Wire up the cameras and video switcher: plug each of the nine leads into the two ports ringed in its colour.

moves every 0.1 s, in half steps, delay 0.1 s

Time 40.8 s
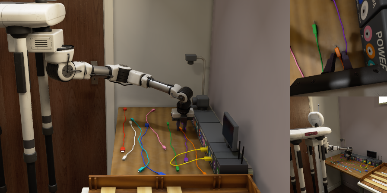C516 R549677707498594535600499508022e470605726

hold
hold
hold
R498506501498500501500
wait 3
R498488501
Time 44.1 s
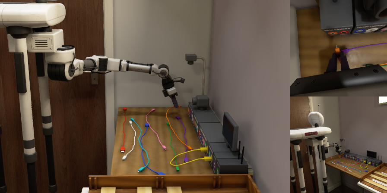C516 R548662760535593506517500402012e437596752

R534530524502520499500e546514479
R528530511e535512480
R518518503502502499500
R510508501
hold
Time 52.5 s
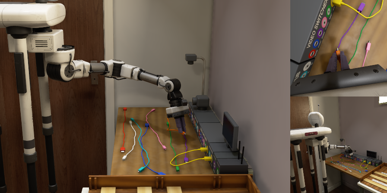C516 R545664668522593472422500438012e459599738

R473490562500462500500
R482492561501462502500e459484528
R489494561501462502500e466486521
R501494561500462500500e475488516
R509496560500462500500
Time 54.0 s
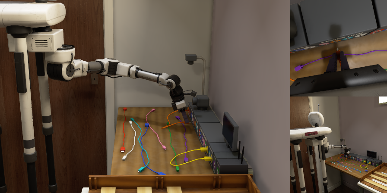C516 R557667708535594501501500400012e453599742

R503500501
hold
hold
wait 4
R504500500498498497500
R511500498499498494500
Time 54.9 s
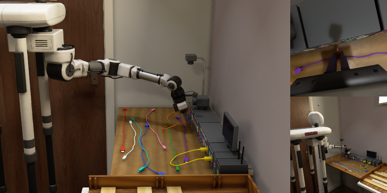C516 R559668708535594501501500400012e454599741

R513500499
R513500499
R513500501
R512500500
R512500500
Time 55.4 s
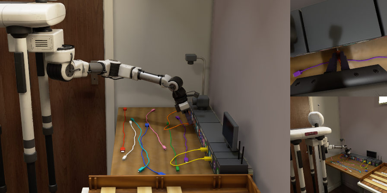C516 R562668708538593501502500400012e455600740

R514500500
R519500500500500496500
R523502500500500493500
hold
R514502500
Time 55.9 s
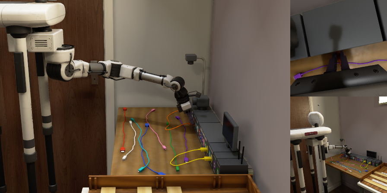C516 R565668708538592501502500400012e457601739

hold
hold
R507500500501500497500
R502500499500500500510
R500500500500500500508
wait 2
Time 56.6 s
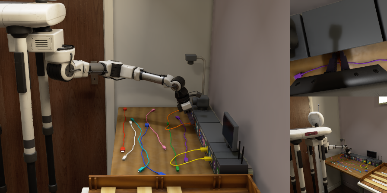C516 R565668708537593501502500400012e458601739

R499498498
R494486499
R488470500500498500500e490478511
R474460504500490500500e483472518
R460460508500480500509e473472524
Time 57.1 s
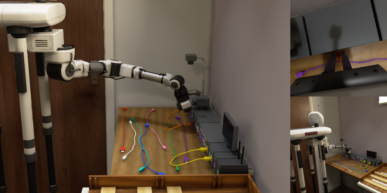C516 R564666708538593501502500400020e457599740

R453476511499470498500
R454492513501464497500
R455500514502464499500
R454502513500464500500
R454502513500462500500
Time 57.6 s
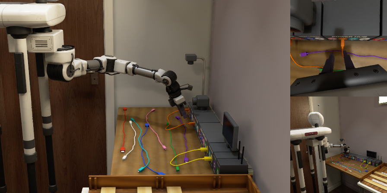C516 R552660711538592511529500404029e449595746

R454502513502462499500e479498511
R452500514502464499500e479496511
R454500513500464500500e479498511
R452502514500464500500e480502510
R454500513502464499500e482502509
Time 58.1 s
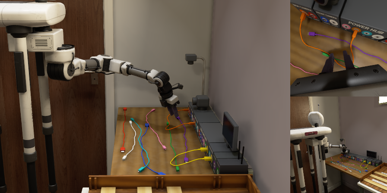C516 R539660715533591524559500419029e443595749

R451500512502462499500e484502508
R451502512500462500500e485502507
R451504512500464500500
R451504512502464499500
R453504511502464499500
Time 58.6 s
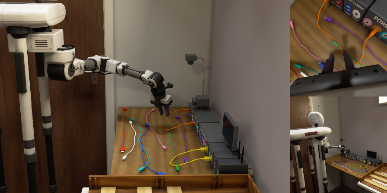C516 R527660719524591534583500444029e439596751

R451506509501464502500
R451508512501462502500e488510503
R451510512502462499500e486508504
R450512510502464499500
R451516509501464502500
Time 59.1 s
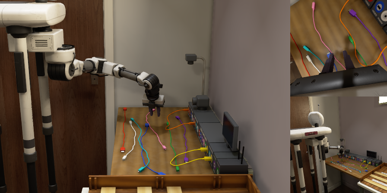C516 R514662722511590541597499475029e435599752

R459514509501468502500e490498504
R467512507501476502500e496478505
R482506504500488500500e499478503
R494504501500496500500
R500500500
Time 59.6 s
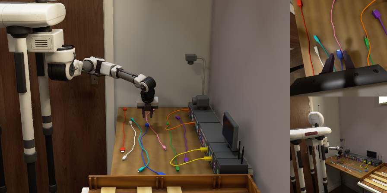C516 R504665724501590543600500499029e432599753

hold
hold
hold
R500512500
R499528498500498500500
R499542498
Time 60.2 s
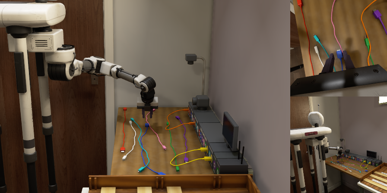C516 R504666724501590544600500499029e432599753

R499546498500498500500
R500538500
R499528498e503506498
R500514500e502502499
Re502500499
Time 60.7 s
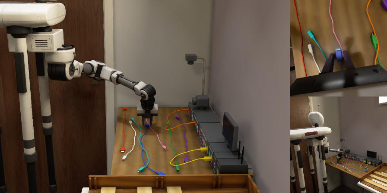C516 R504676724500590544600500501029e433604752

R500500500
R500500500500500500471
hold
hold
hold
hold
